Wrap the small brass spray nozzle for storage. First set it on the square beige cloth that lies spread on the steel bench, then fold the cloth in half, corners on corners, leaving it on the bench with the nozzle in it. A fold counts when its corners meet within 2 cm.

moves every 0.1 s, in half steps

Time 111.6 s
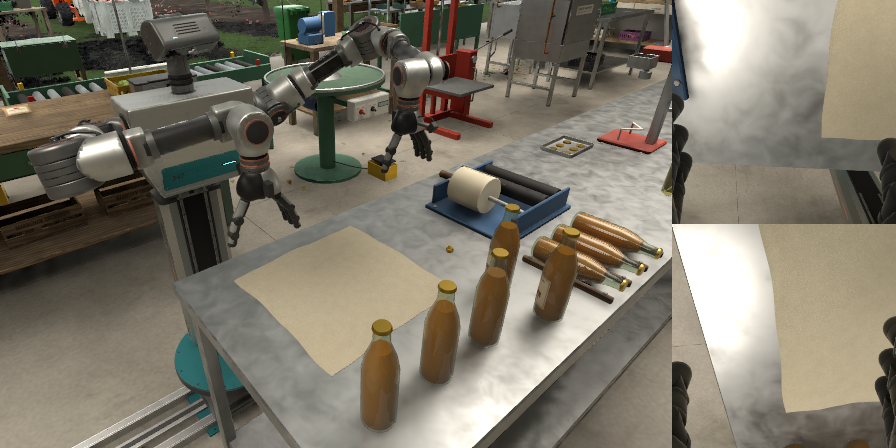C531 R456631461500600500580500560126t500425645i523574647m500574647r477574647e373584442 L546627541500600500420500440126t500576645i523426647m500426647r477426647e525558621

hold
Li500498499r500498499
Li500490495r500490495
Li500486493r500486493
Li500480489r500480489
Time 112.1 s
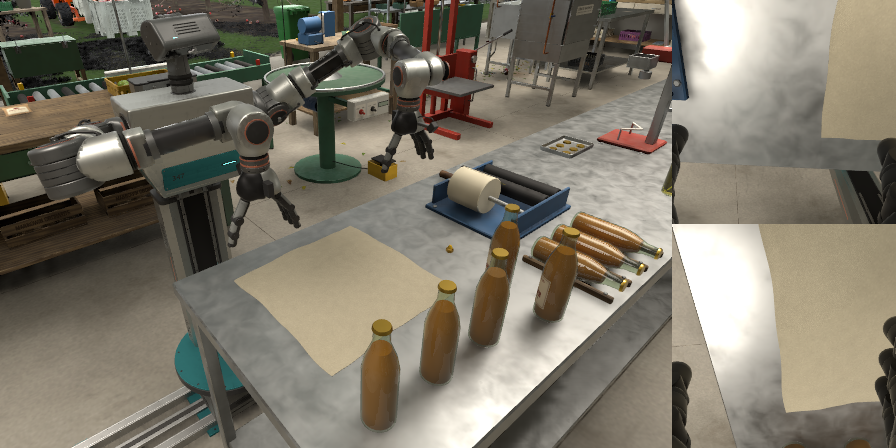C531 R456631461500600500580500560126t500425645i523574647m500574647r477574647e373584442 L546627541500600500420500440126t500576645i523416642m500426647r477416642e525558621

Li500484491r500484491
Li500487491r500487491
Li500491492r500491492
hold
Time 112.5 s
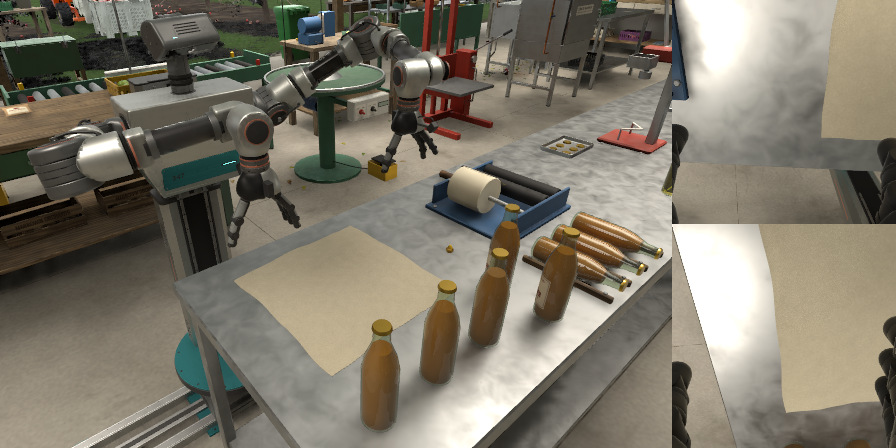C531 R456631461500600500580500560126t500425645i523574647m500574647r477574647e373584442 L546627541500600500420500440126t500576645i523401633m500426647r477401633e525558621

hold
Ri500503499r500503499
Ri500511495r500511495 Li500499500r500499500
Ri500517491r500517491
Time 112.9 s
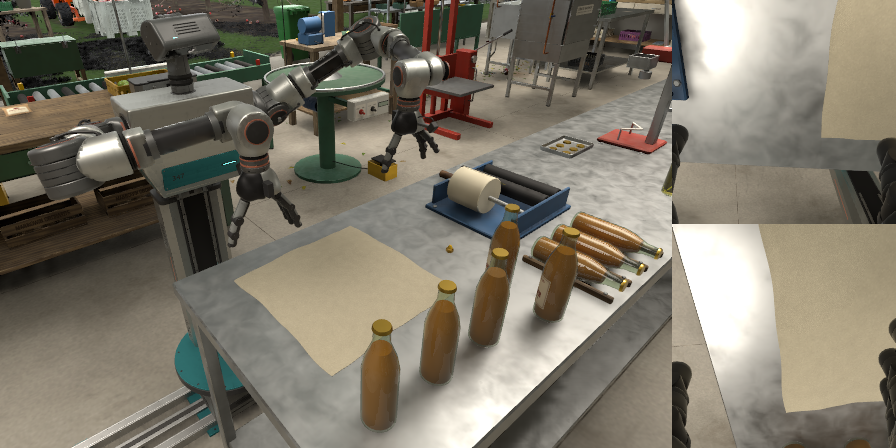C531 R456631461500600500580500560126t500425645i523579644m500574647r477579644e373584442 L546627541500600500420500440126t500576645i523397628m500426647r477397628e525558621

Ri500519489r500519489
Ri500514491r500514491
Ri500512491r500512491
Ri500509493r500509493
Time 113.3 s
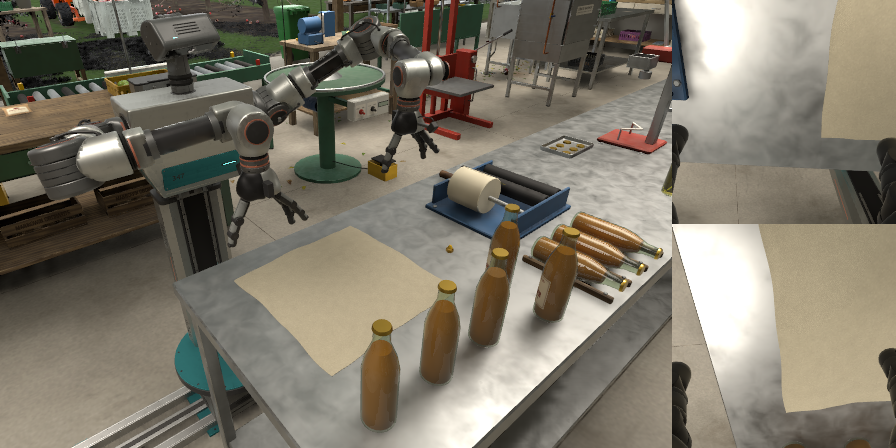C531 R456631461500600500580500560126t500424645i523596635m500574647r477596635e373584442 L546627541500600500420500440126t500576645i523397629m500426647r477397629e525558621

hold
Rt500501500i500504497r500504497 Lm500501500
R497502504500490500500t500506500m500494500 L498504510497498499500t500494500m500506500
R491504509500476500500t500512500m500489500 L497510526491494500500t500488500m500512500
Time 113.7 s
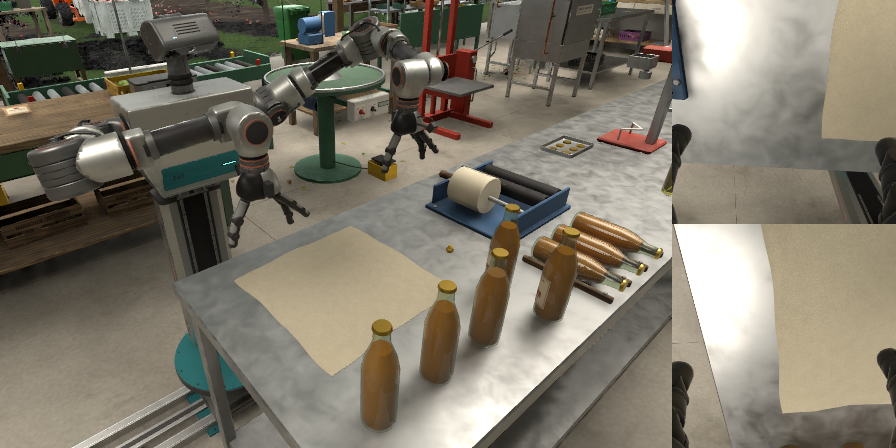C531 R456632461500600500576500564125t500428645i523603629m500570647r477603629e373584441 L546628542500600498421499439125t500573645i523397629m500430647r477397629e525559622

R487504515500466500500t500511500m500489500 L494516543484488499500m500512500
R488502517500464500500t500510499m500490499 L492522557481486498500t500490499m500511499
R489502514500464500500t500508499m500489499 L493524559481486498500t500492500m500511500
R488504512500464500500t500506500m500489500 L498526555479484499500t500493500m500511500
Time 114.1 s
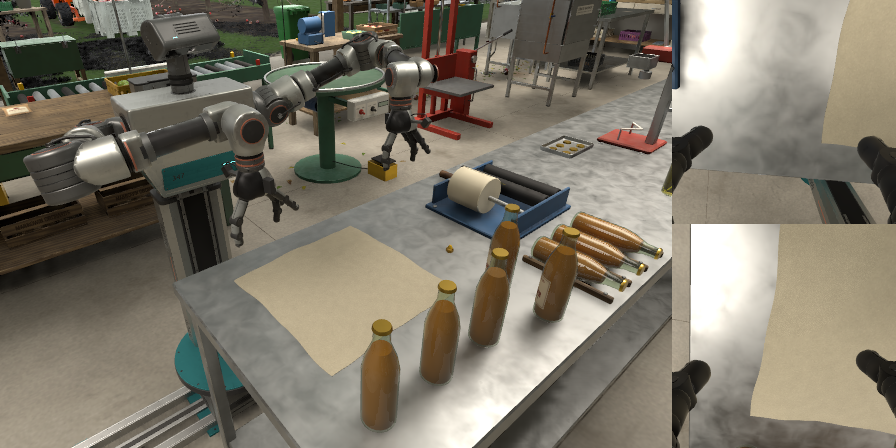C531 R453632465501600500556500583099t500440645i523603629m500556646r477603629e371586440 L545632554503599484428491431098t500561645i523397629m500444647r477397629e525571642

R488506512500464500500t500506500m500488500 L501528544479484499500t500494500m500512500
R488506512501464502500t500506500m500487500 L503528534479484499500t500494500m500512500
R488506512501464502500t500508500m500488500 L507526523479484497500t500493499m500512500e503708521
R489504514500464500500t500508500m500488500e492500497 L512526510480484496500t500492499m500512500e497698493
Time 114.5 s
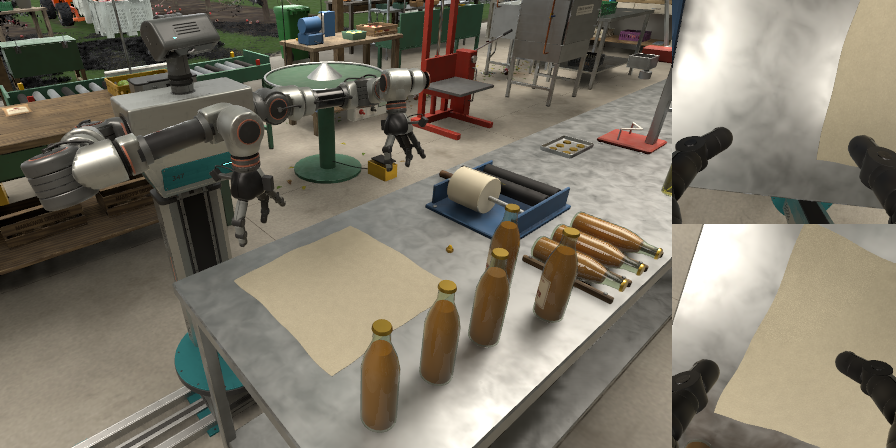C531 R450634468500600500530500595078t500446645i523603629m500542647r477603629e370588440 L546638560507594467436479426078t500554645i523397629m500458647r477397629e525609654

R488504512500464500500t500509500m500488500 L515526504487482500500t500491500m500512500e489622487
R486504511500464500500t500509500m500488500 L518522496492482502500t500491500m500512500e491552495
R486506511500466500500t500509500m500488500 L518518487499482503500t500490500m500511500
R488504512500470500500t500509500m500488500 L519514480509484505500t500491500m500505500e518448491
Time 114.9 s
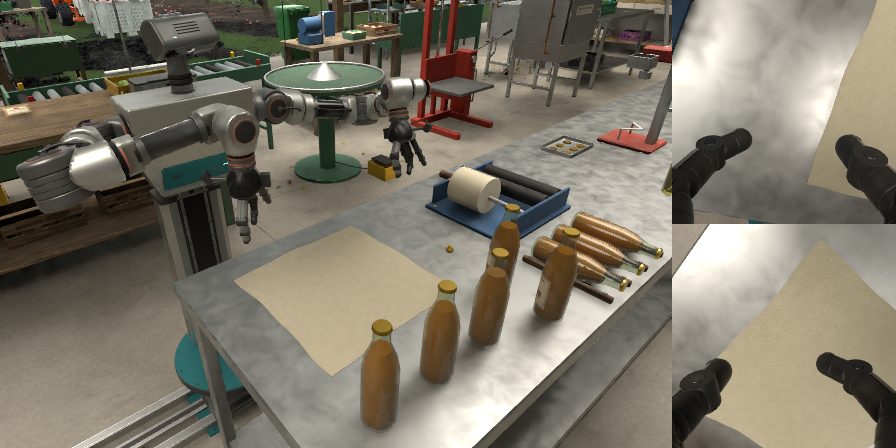C531 R447635471501600500503500600056t500455645i523603629m500528647r477603629e368589439 L550643558510593464447474419055t500544645i523397629m500471647r477397629e524625652

R490504512500472500500t500509500m500490500 L521514479512484507500t500491500m500504500e524448477
R491506509501472502500t500511500m500495500 L524512477512482507500t500489500
R491504509501472502500t500512500m500496500 L524512471512484507500t500488500e527528436
R492504511500470500500t500512500m500498500 L526512458514484506500t500499500m500503500e529538417
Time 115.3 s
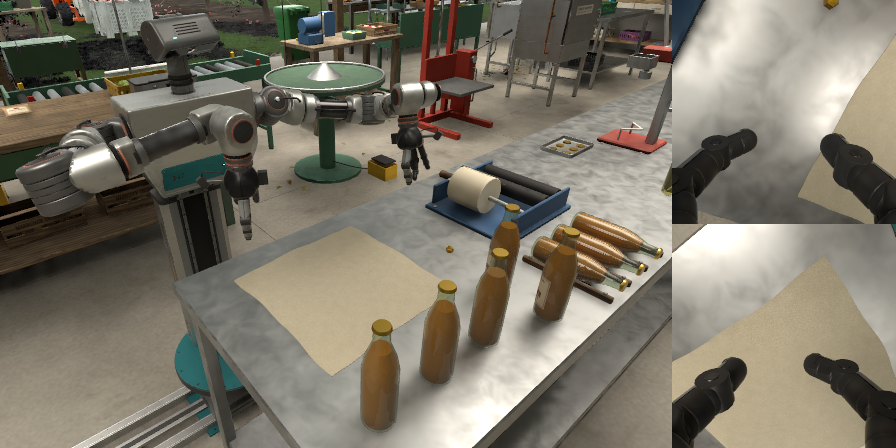C531 R445635473500600500481500598037t500466645i523603629m500521647r477603629e368590438 L555646552509596475460480411042t500533645i523397629m500474647r477397629e530622643

R490504512500466500500t500513500 L532514447514482506500t500493498i500502501m500513496r500502501e529530404
R488504512500464500500t500504499m500494499 L535514443514480506500t500497500i500500499m500499500r500500499e526512407
R486506513500464500500t500511496i500496503m500483493r500496503 L533514444517480507500t500495499i500500499m500503499r500500499e522494413
R486506513500466500500t500505499i500500499m500501500r500500499 L531514449517480507500t500490498i500503503m500508498r500503503e518488418
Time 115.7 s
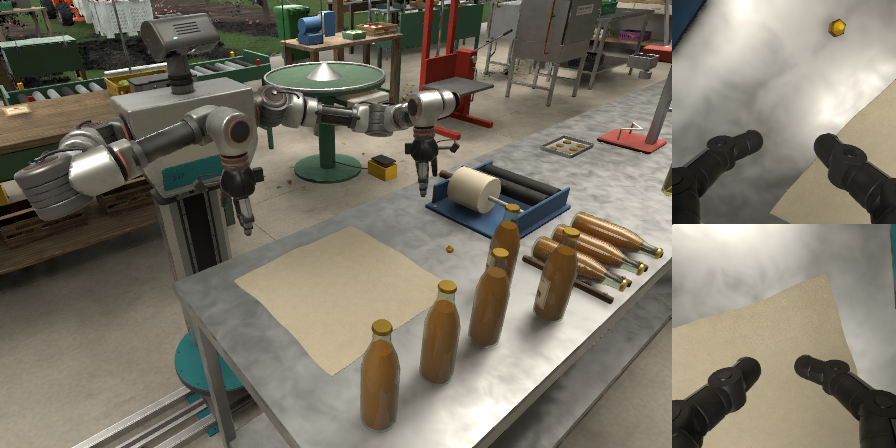C531 R443637476500600499455501589017t500476644i523601631m500511644r477601631e367592438 L562649540505599488475490404034t500530645i523399629m500478646r477399629e536625622

R486504513502466499500t500507498i500499501m500495498r500499501 L528516453514480506500t500498500i500499500m500496501r500499500e513484427
R486504513502464499500t500501501i500503498m500510503r500503498 L527518456514482506500t500499501i500499499r500499499e509484431
R488504512500464500500m500506502 L526518458514482506500e506484430
R488506512500464500500 L523520460509486505500e505480442
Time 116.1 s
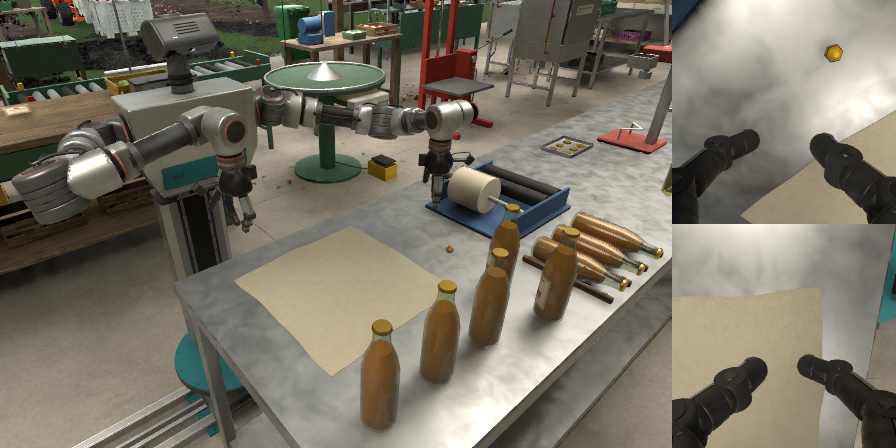C531 R440638479501600500432500573021t500479644i523603629m500518646r477603629e366594437 L568653530500600499489499401035t500527645i523400632m500475647r477400632e538621605

R489506514501464502500t500499501 L522522463e503480461
R487504515501464502500 L524524466i500498498r500498498
R487504515500464500500 L522528467
R488504512500466500500 L520532468i500498498r500498498
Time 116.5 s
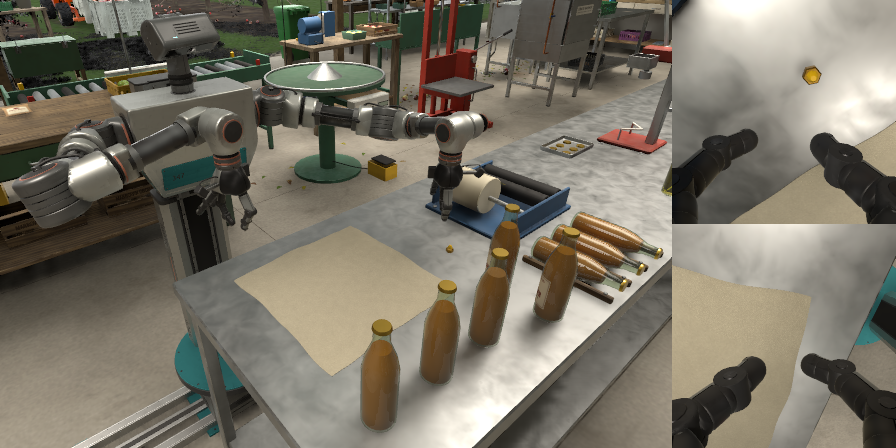C531 R437639482500600500414500551024t500478645i523603629m500519646r477603629e365595437 L573659523500600500490500401036t500528645i523402633m500474647r477402633e538619596

R488504512500466500500 L518534469i500495496r500495496
R488506512500464500500 L516538472
R488504512500464500500 L514540478
R487504515500464500500 L510538484
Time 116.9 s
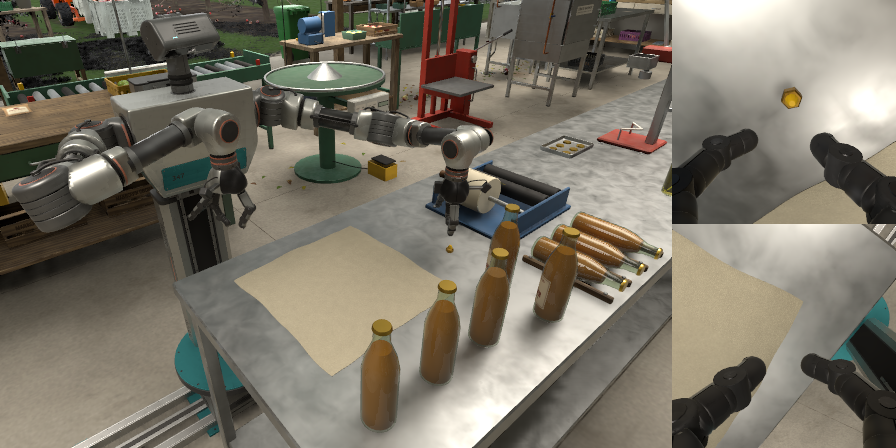C531 R434640485500600500403500525024t500478645i523603629m500519646r477603629e365597437 L577668517500600500490500401036t500528645i523399631m500474647r477399631e537621589

R487506515500464500500 L508532489i500498498r500498498
R491504509500474500500 L506522495
hold
Li500498498r500498498
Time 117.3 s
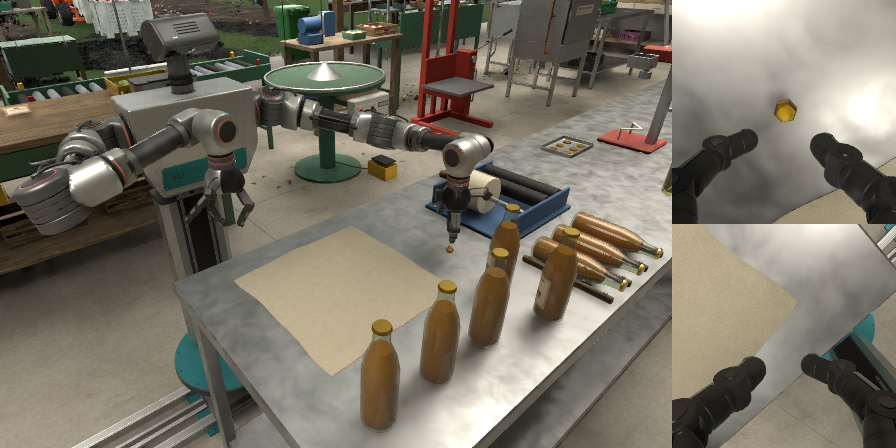C531 R433640486500600500401500510024t500478645i523603629m500519646r477603629e364599437 L578671516500600500490500401036t500528645i523400631m500474647r477400631e536623587

Li500497497r500497497
hold
L500508500502508499500
L501522497502522499500
L501530497500530500500
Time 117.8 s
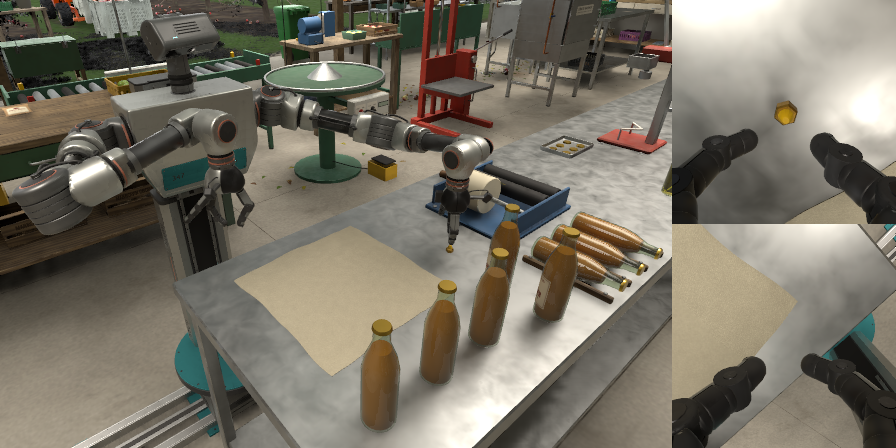C531 R433640486500600500401500511024t500478645i523603629m500519646r477603629e364599437 L578674516500600500482501402036t500528645i523399631m500474647r477399631e536623587

R500500500 L502530499500530500500
L502528499500520500500
L502526499500508500500
L500524500
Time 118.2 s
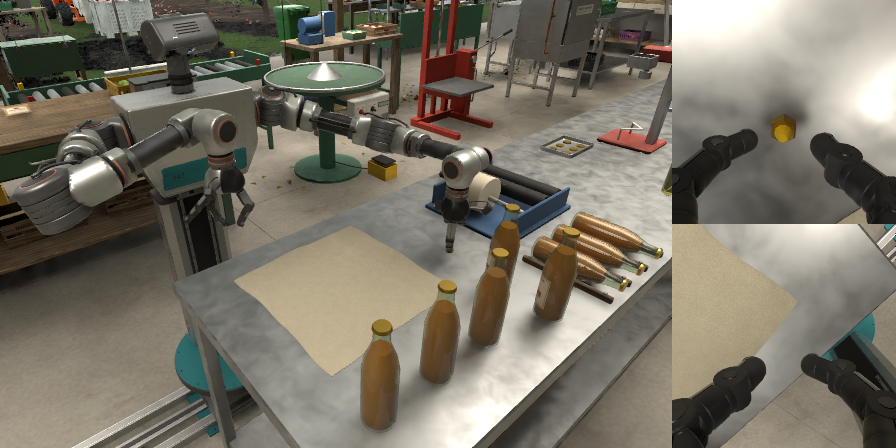C531 R433640486500600500401500511024t500478645i523603629m500519646r477603629e364599437 L578680515500600500467500406036t500528645i523399631m500474647r477399631e535625586

L500522500
L500516500
hold
L500502500
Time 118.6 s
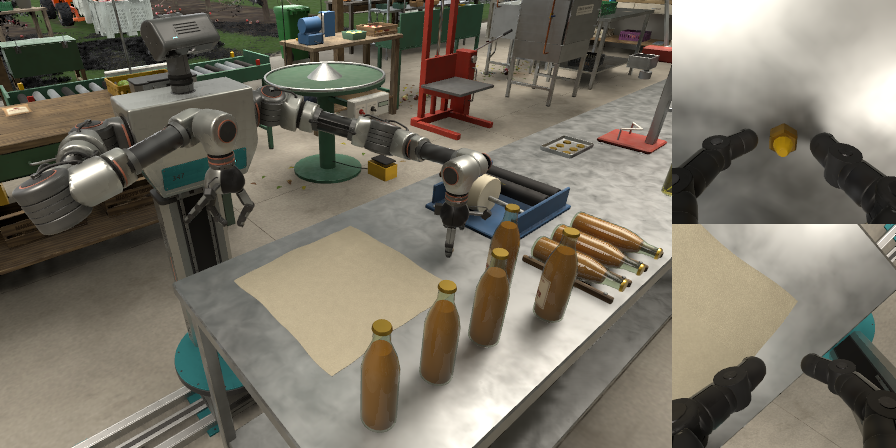C531 R433640486500600500401500511024t500478645i523603629m500519646r477603629e364599437 L578683515500600500467500406036t500528645i523399631m500474647r477399631e535627586

hold
Lt500499500i500498498m500501500r500498498
Lt500493500m500506500
Lt500488500m500512500
Lt500496499i500498498m500504499r500498498
Lt500493498i500501500m500510497r500501500
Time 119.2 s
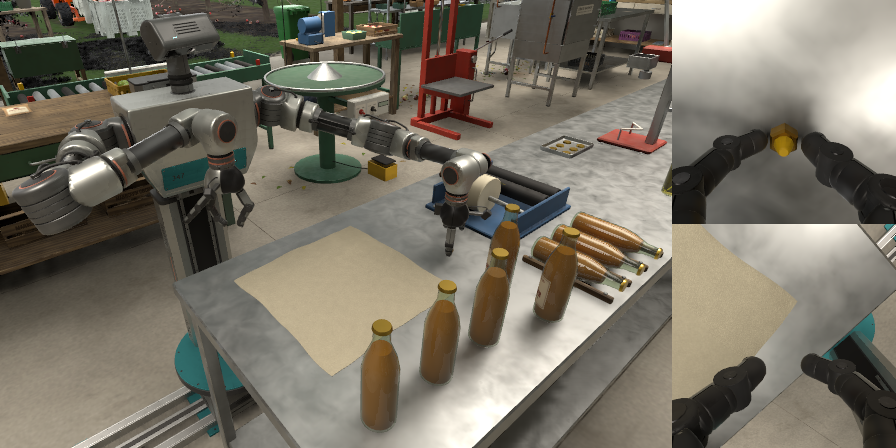C531 R433640486500600500401500511024t500478645i523603629m500519646r477603629e364599437 L578683515500600500467500406021t500520645i523400632m500482647r477400632e535627586

Lt500490497i500504503m500513495r500504503
Li500506505r500506505
Li500505504r500505504
Li500503502r500503502
Li500503502r500503502
hold
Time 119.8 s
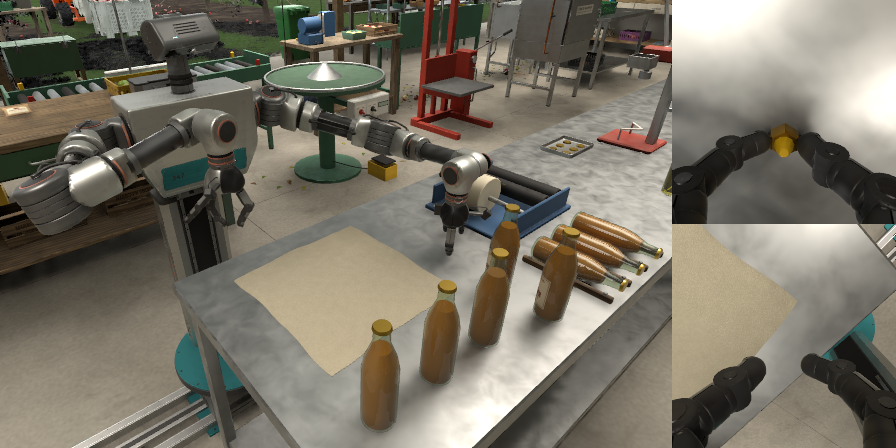C531 R433640486500600500401500511024t500478645i523603629m500519646r477603629e364599437 L578683515500600500467500406017t500518645i523410639m500483646r477410639e535627586

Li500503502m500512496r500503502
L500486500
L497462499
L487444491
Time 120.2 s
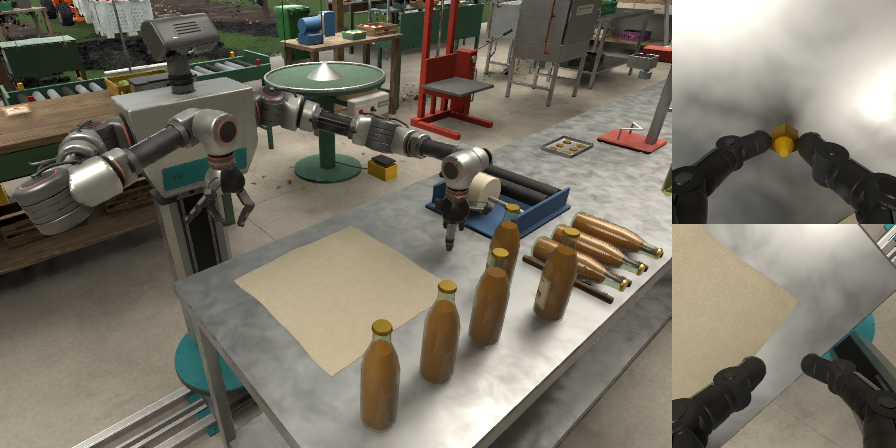C531 R433640486500600500401500511024t500478645i523603629m500519646r477603629e364599437 L578680515500600500467500406017t500518645i523412641m500483646r477412641e535625587

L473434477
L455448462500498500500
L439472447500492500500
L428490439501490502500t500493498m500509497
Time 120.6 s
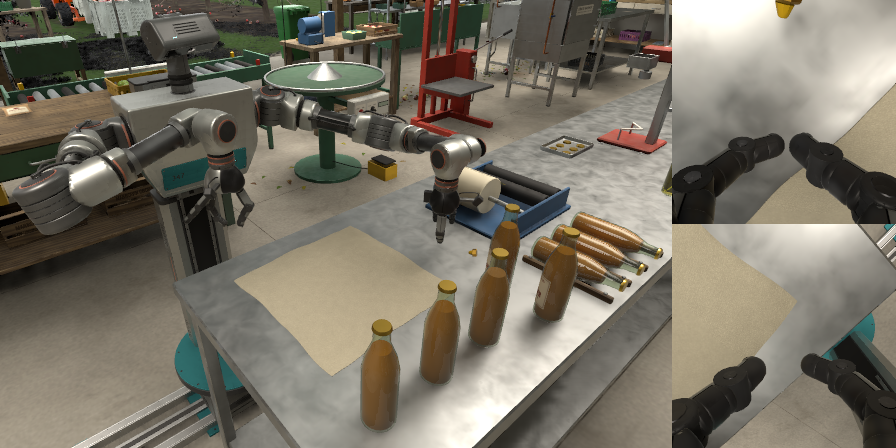C531 R433640486500600500401500511024t500478645i523603629m500519646r477603629e364599437 L566669506501600500471500404001t500512643i523413641m500494642r477413641e535622583

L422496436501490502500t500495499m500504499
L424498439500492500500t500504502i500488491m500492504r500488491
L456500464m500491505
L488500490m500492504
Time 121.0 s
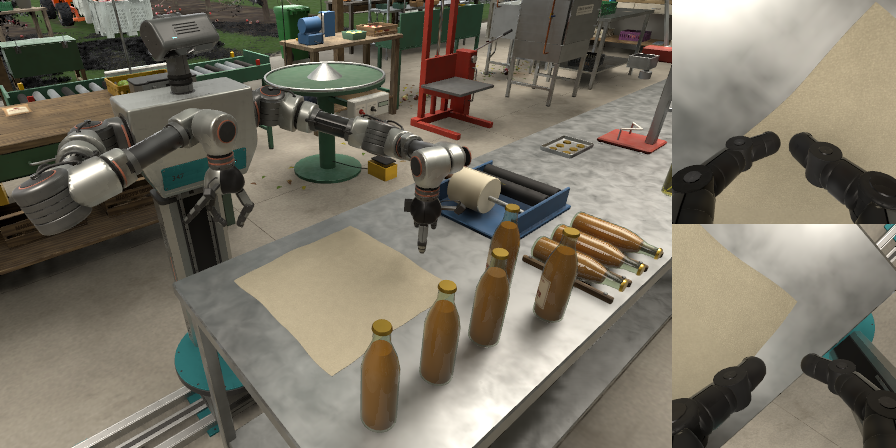C531 R433640486500600500401500511024t500478645i523603629m500519646r477603629e364599437 L554668495501600501475501403005t500513644i523405636m500490645r477405636e532623575

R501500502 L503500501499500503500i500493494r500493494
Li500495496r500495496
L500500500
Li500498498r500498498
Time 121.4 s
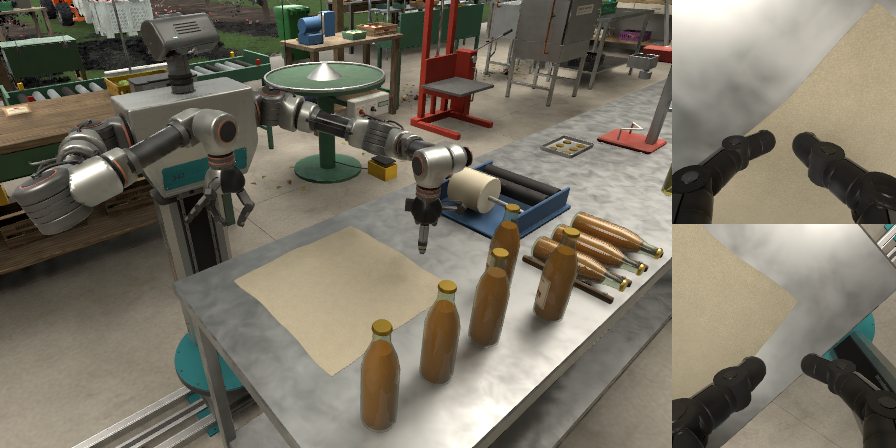C531 R433640486500600500401500511024t500478645i523603629m500519646r477603629e364599437 L554668496500600500475500403011t500515644i523398630m500486647r477398630e532623575

hold
hold
L508478507496504491500t500505500m500495500
L512456516490510480500t500511500m500490500
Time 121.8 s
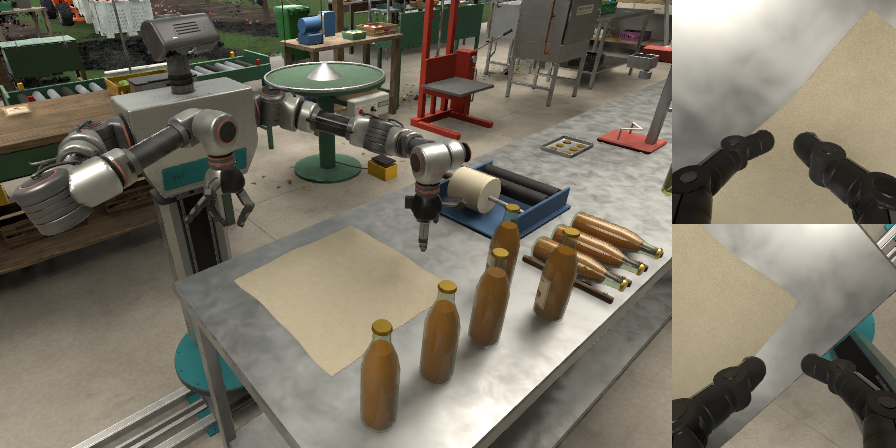C531 R433640486500600500401500511024t500478645i523603629m500519646r477603629e364599437 L555665496505600498473499404015t500517645i523398629m500484647r477398629e533623576

L515442522485512474500t500512500m500488500
L517436525484512472500
L519434524484514472500m500495500
L519434524484514472500
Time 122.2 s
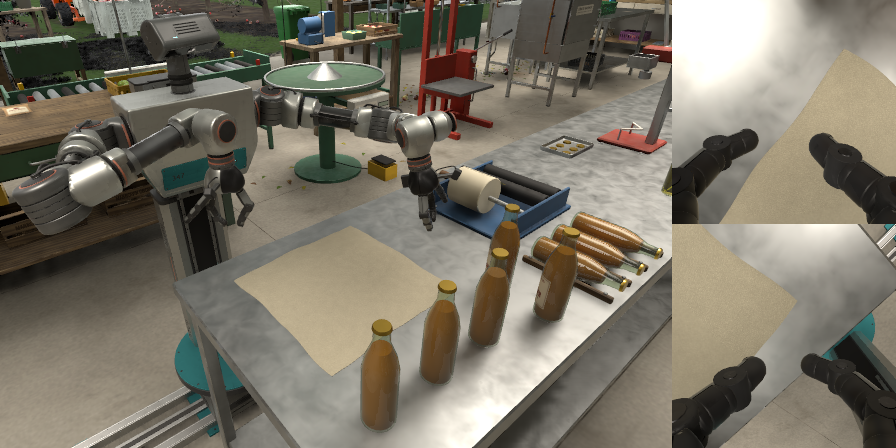C531 R433640486500600500401500511024t500478645i523603629m500519646r477603629e364599437 L559651502526595484462495407035t500527645i523398629m500474647r477398629e537618589

L519434524484514472500
L519434524484514472500
L519434524484514472500
L519436524483514470500
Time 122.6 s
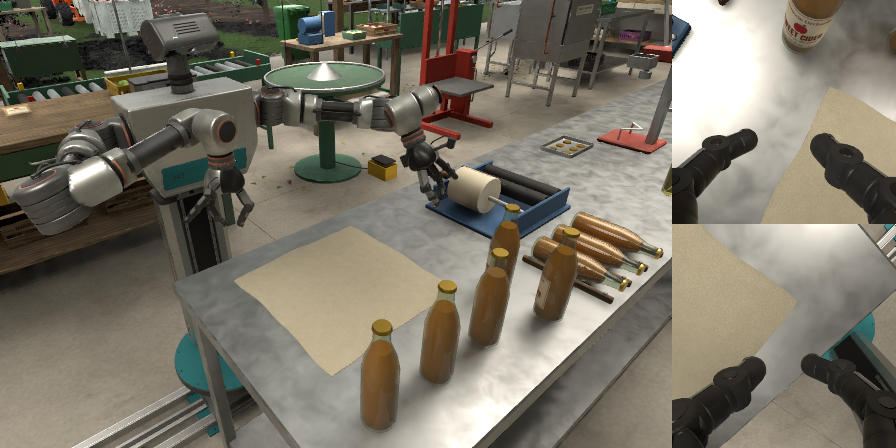C531 R433640486500600500401500511024t500478645i523603629m500519646r477603629e364599437 L564635507543585469451493413036t500528645i523397629m500474647r477397629e539614602

L520436523483514470500
L520436523484514472500
L519436524484514472500
L520436523483514470500
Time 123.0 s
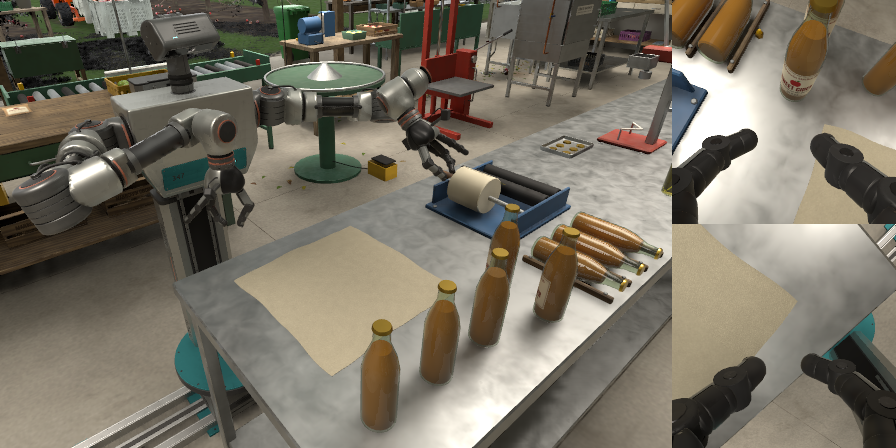C531 R433640486500600500401500511024t500478645i523603629m500519646r477603629e364599437 L569620512557568454440495420036t500528645i523397629m500474647r477397629e539610615

L520436523483514470500
L519438524484512472500
L517446521486512476500
L514458515489510481500
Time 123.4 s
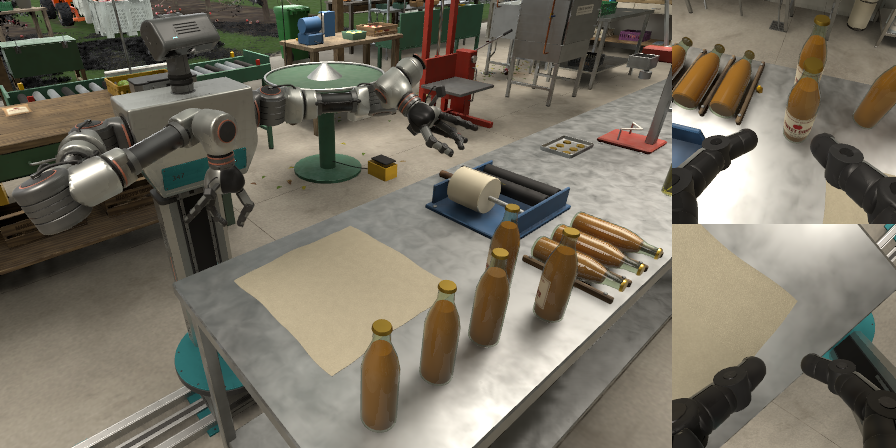C531 R433640486500600500401500511024t500478645i523603629m500519646r477603629e364599437 L573607516564550441432500426036t500528645i523397629m500474647r477397629e537608627

L509476509493504490500
hold
L499502498499500498500
hold
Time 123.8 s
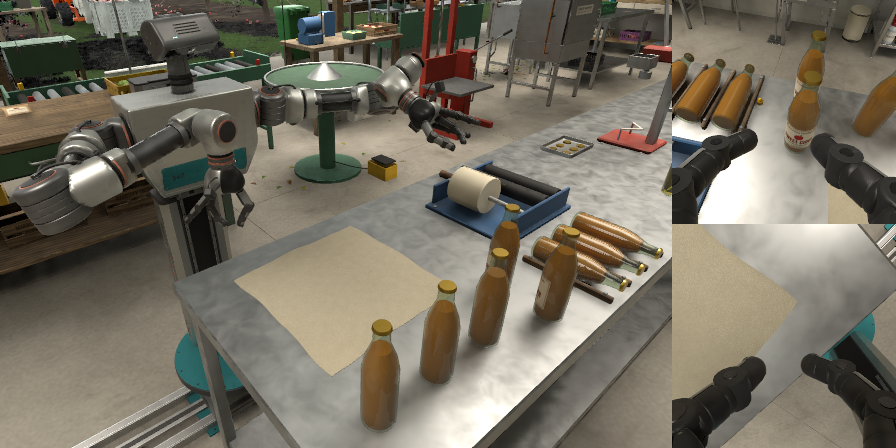C531 R433640486500600500401500511024t500478645i523603629m500519646r477603629e364599437 L573605517565547440432500427036t500528645i523397629m500474647r477397629e536608630

hold
L501500502
L502500504
L503500505 B500501498
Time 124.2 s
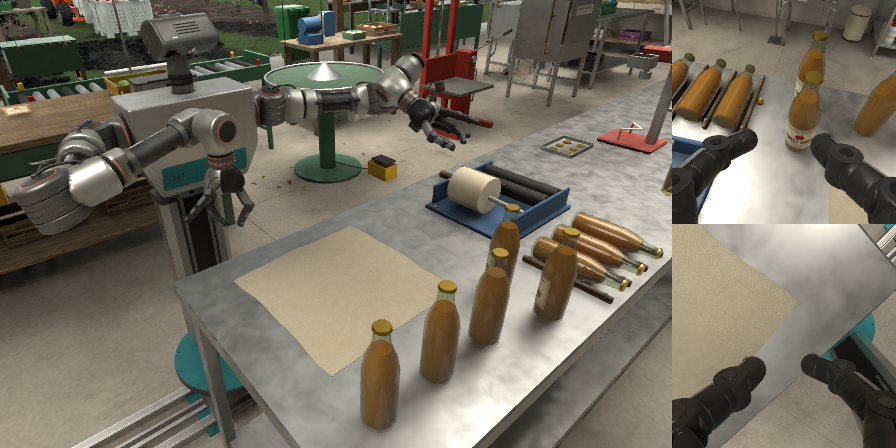C531 R433640486500600500401500511024t500478645i523603629m500519646r477603629e364599437 L573605517565547440432500427036t500528645i523397629m500474647r477397629e536608630

L501500506 B500501496
L501500511500498500500 B500501495
L503500514 B500502494
L503500516500496500500 B500502493
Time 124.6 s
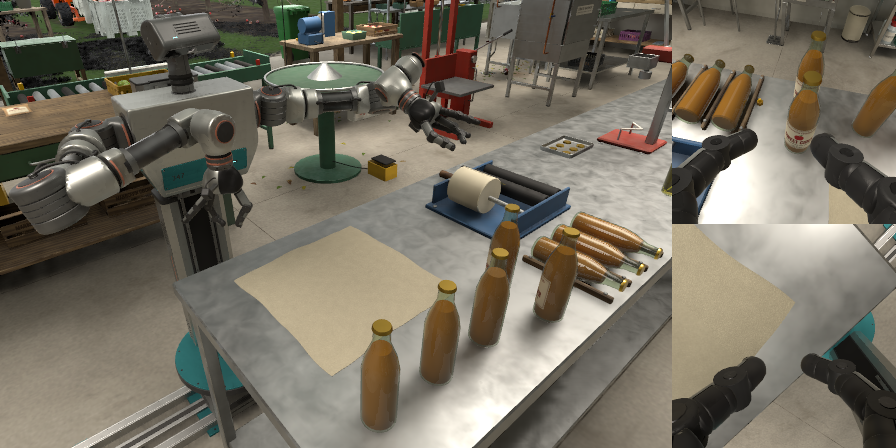C531 R432640486500600500401500512024t500478645i523603629m500519646r477603629e363599437 L573605517564547439431500427036t500528645i523397629m500474647r477397629e536607631

L503502521501496502500 B500503491
L504500522501496502500 B500503490
L506500526500496500500 B500503489
L505500529500494500500 B500503488
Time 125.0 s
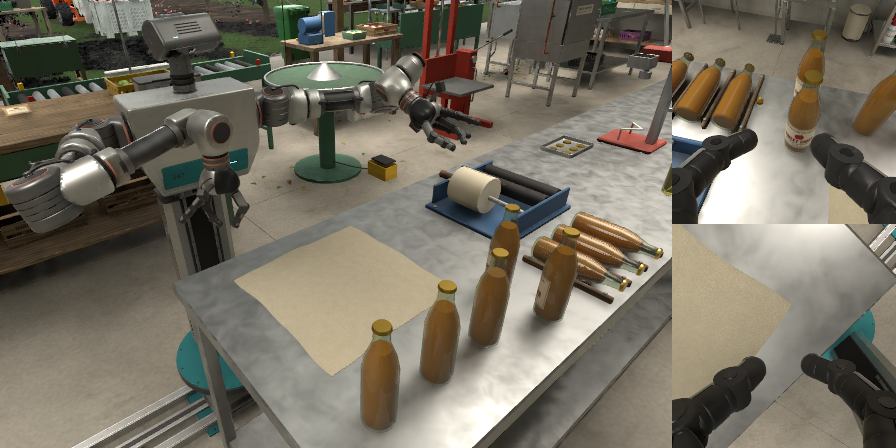C531 R430640485500600500401500516024t500478645i523603629m500519646r477603629e359599439 L574605517564547440432500427036t500528645i523397629m500474647r477397629e538606631

L504500531500494500500 B499504486
L504500531500494500500 B499505485
L507498537500494500500 B500505485
L509500536500494500500 B500505484
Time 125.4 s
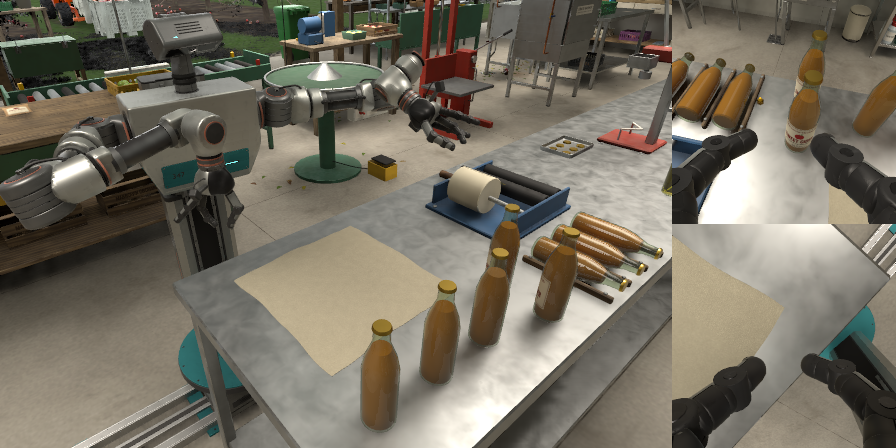C531 R427640485500600500402500520024t500478645i523603629m500519646r477603629e355599441 L574605518564547440432500427036t500528645i523397629m500474647r477397629e540605631

L508500539500492500500 B500505482
L507500541500492500500 B499506481
L506500544500492500500 B499506481
L507500546500492500500 B499506480
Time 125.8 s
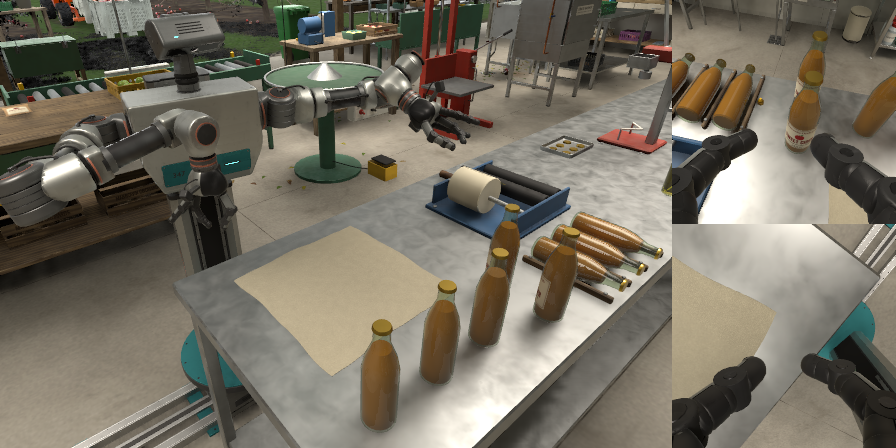C531 R423640484500600500403500526024t500478645i523603629m500519646r477603629e349599445 L573605518565547440432500427036t500528645i523397629m500474647r477397629e542603632

L508500545500492500500 B499506479
L509500547502492499500 B499507478
L509500547503492501500 B498507478
L508500549501490502500 B498507477
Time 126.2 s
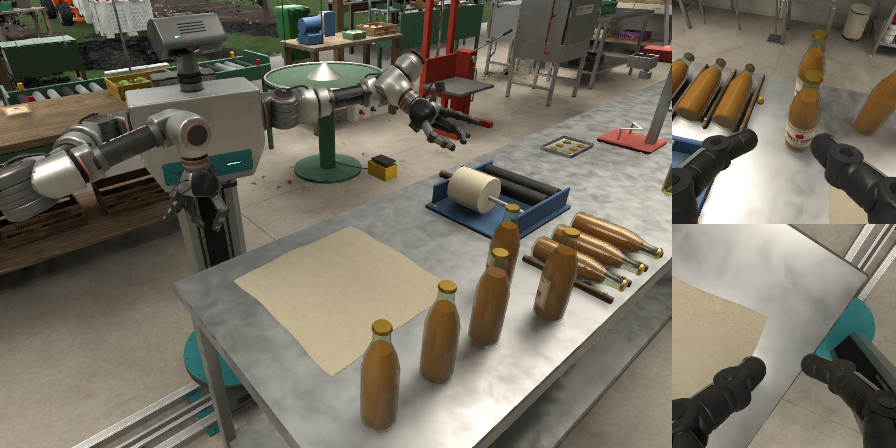C531 R418640484500600500405500533024t500478645i523603629m500519646r477603629e341599450 L573605517564547440432500427036t500528645i523397629m500474647r477397629e543600633

L509500551500490500500 B499507477
L510500548500490500500 B499507477
L512502548500490500500 B498507477
L509500551500492500500 B497507476
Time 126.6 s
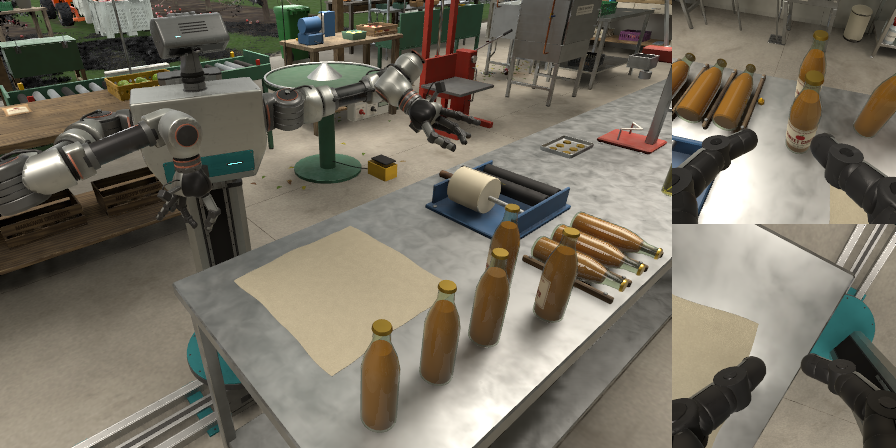C531 R414640484500600500408500539024t500478645i523603629m500519646r477603629e334599456 L574606517565547440432500427036t500528645i523397629m500474647r477397629e545597633

L508498554500490500500 B497507476
L510498553500490500500 B498507476
L512502548500490500500e478496542 B498507476
L513502545501490502500 B497507476
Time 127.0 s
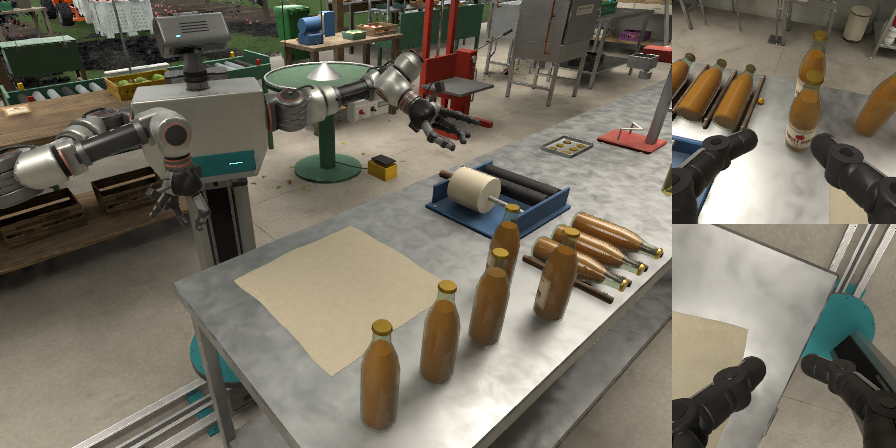C531 R408640485500600500411500546024t500478645i523603629m500519646r477603629e327599462 L574605517565547440432500427036t500528645i523397629m500474647r477397629e546594634

L512500548500490500500 B497507476
L509500551500490500500 B498507476
L510498548500492500500 B497506477
L510500544500492500500 B496506478
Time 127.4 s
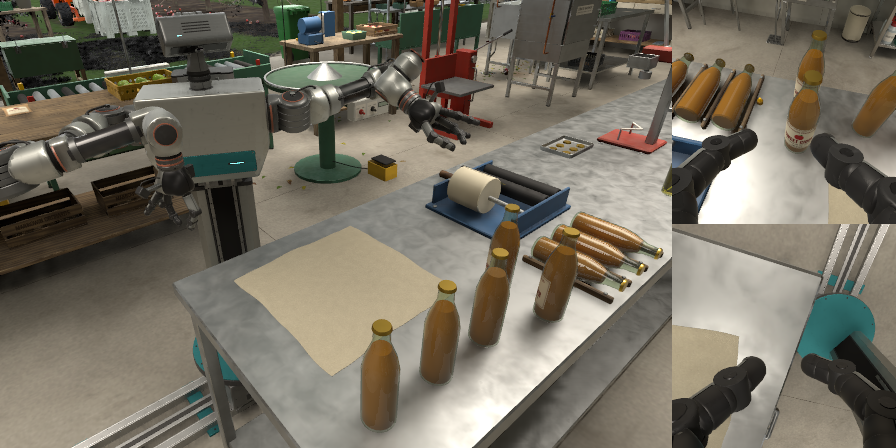C531 R404640486500600500415500552024t500478645i523603629m500519646r477603629e320599470 L573605517564547439432500427036t500528645i523397629m500474647r477397629e546592634

L511500546500490500500 B497507478
L513500545500490500500 B497506478
L511500541503492501500 B497505479
L508500540503492501500 B497506480
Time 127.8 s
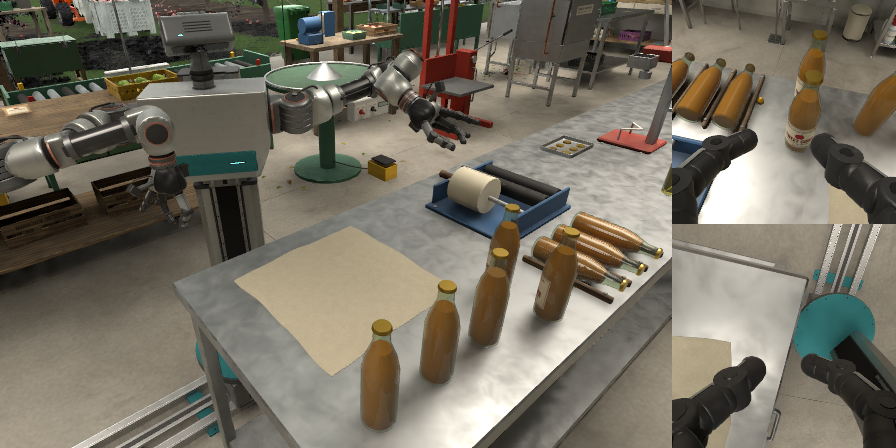C531 R398640488500600500419500558024t500478645i523603629m500519646r477603629e315599477 L573605517564547440432500427036t500528645i523397629m500474647r477397629e546590634

L509500538500492500500 B497506481
L511500537500492500500 B497505481
L510500535500494500500e482504527 B497504482
L509500533500494500500 B498504483
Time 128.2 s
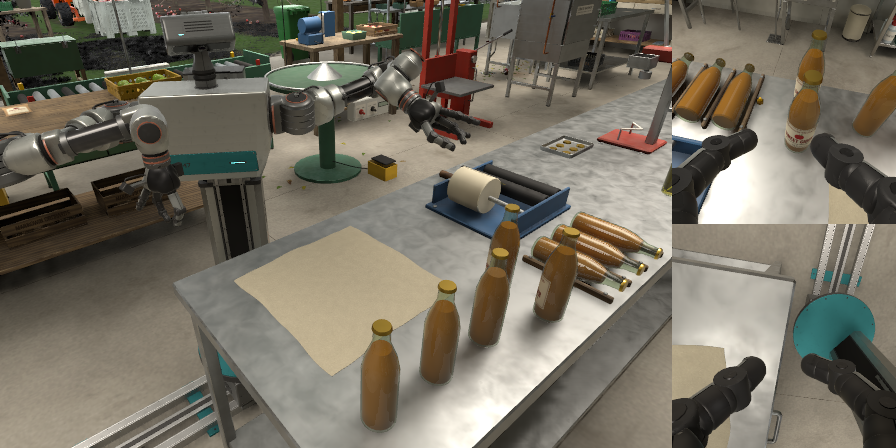C531 R394640490500600500422500563024t500478645i523603629m500519646r477603629e310599484 L573605517564547439432500427036t500528645i523397629m500474647r477397629e546590634

L509500531500494500500 B498504485
L509500527500494500500 B497504486
L508500525500494500500 B497503486
L508500525500494500500 B498503487
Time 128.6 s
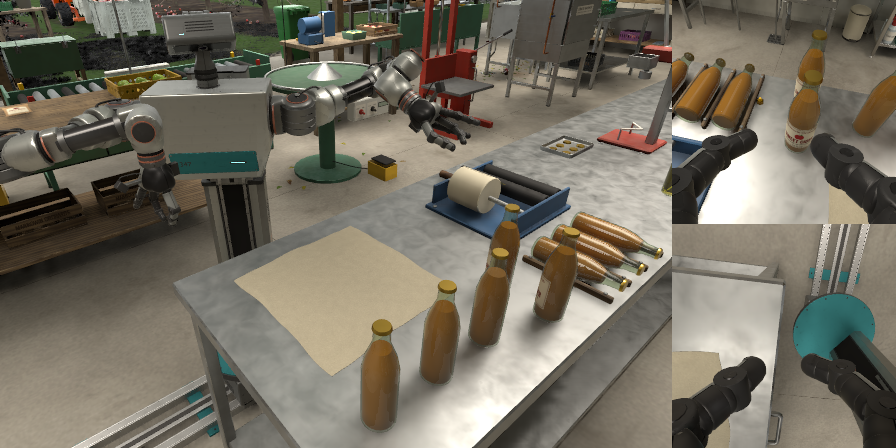C531 R391640492500600500425500566024t500478645i523603629m500519646r477603629e307599490 L573605517564547440432500427036t500528645i523397629m500474647r477397629e546590634

L504498522500496500500 B498503489
L506500517500496500500 B498502490
L506500517 B499502491
L505502515500498500500 B499502493
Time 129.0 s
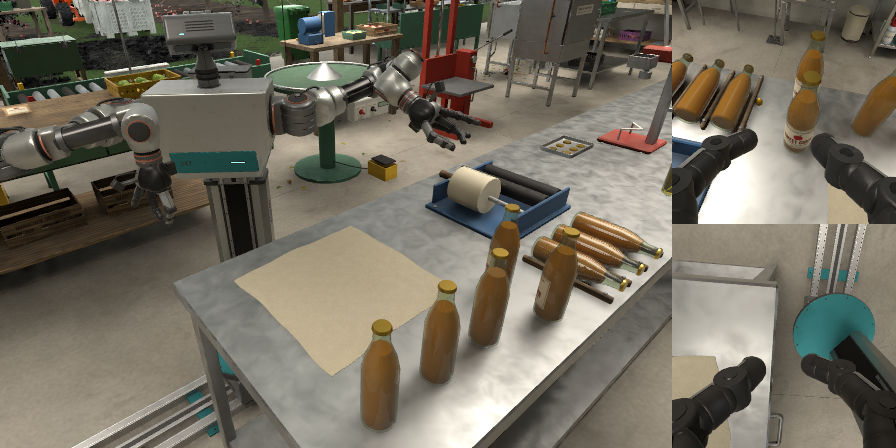C531 R389640493500600500427500568024t500478645i523603629m500519646r477603629e304599494 L573605517564547439431500427036t500528645i523397629m500474647r477397629e545590634

L503502512 B499502494
L504500509500498500500 B499501495
L503500507 B499500497
L503498505500498500500 B500500498
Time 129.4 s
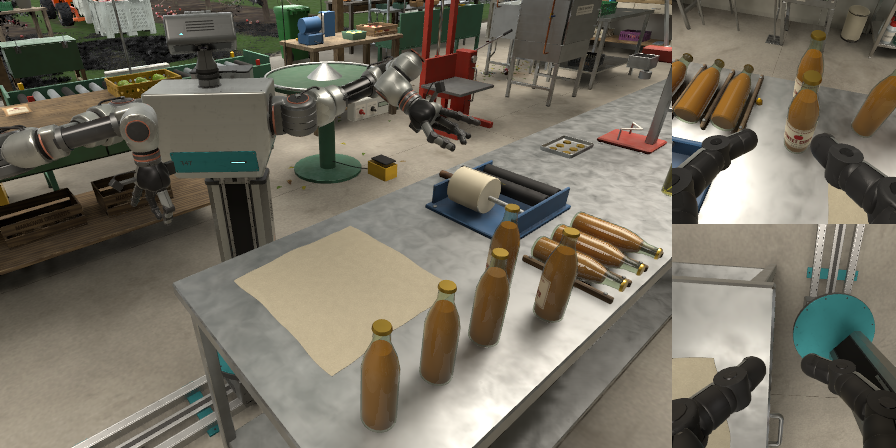C531 R388640494500600500428500569024t500478645i523603629m500519646r477603629e303599496 L573605517564547439431500427036t500528645i523397629m500474647r477397629e545590635

hold
hold
hold
hold
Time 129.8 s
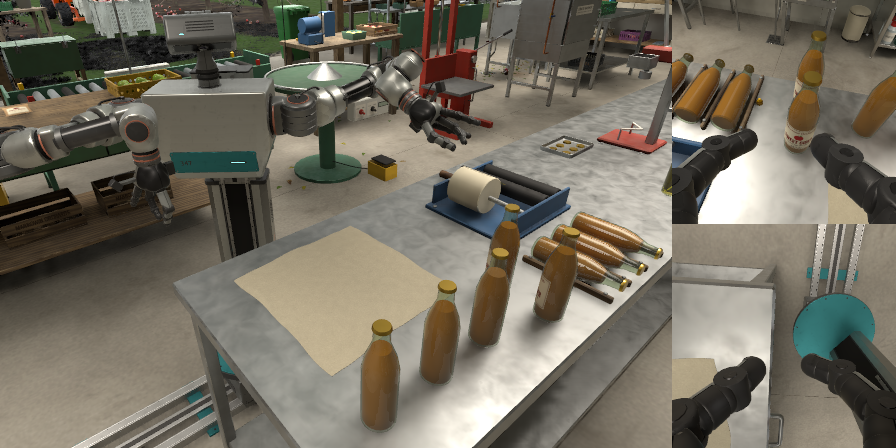C531 R388640493500600500428500569024t500478645i523603629m500519646r477603629e303599496 L574605517564547439432500427036t500528645i523397629m500474647r477397629e545590634

hold
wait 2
Lt500501501m500499500
Lt500514503m500486502
Lt500540500m500466501
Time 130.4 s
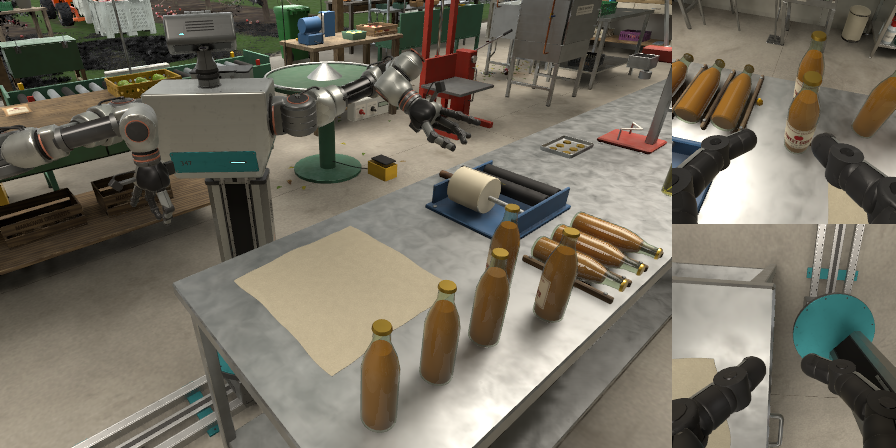C531 R388640493500600500428500569024t500478645i523603629m500519646r477603629e303599496 L574605517564547439432500427041t500530646i523397629m500472647r477397629e545590634

Lt500561489m500445494
Lt500561480m500443485
Lt500545478m500459484
Lm500473484
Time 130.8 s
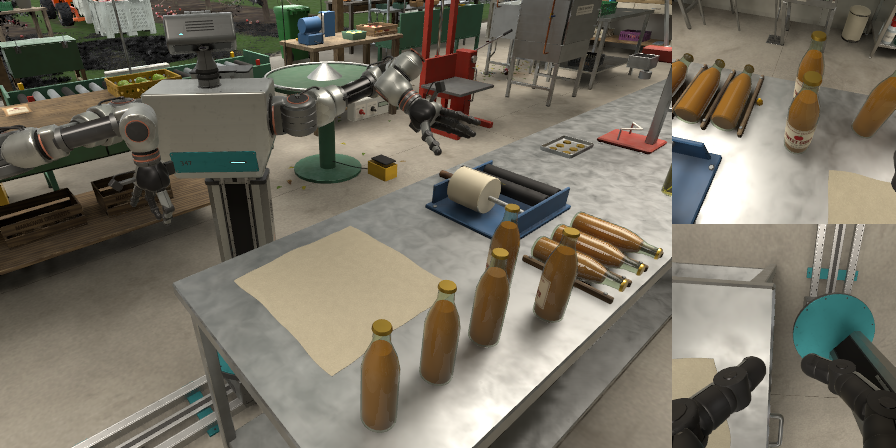C531 R388640493500600500428500569024t500478645i523603629m500519646r477603629e303599496 L574605517564547439432500427126t500590635i523397629m500411638r477397629e545590634

Lt500512490
hold
Lt500507494
Lt500505496
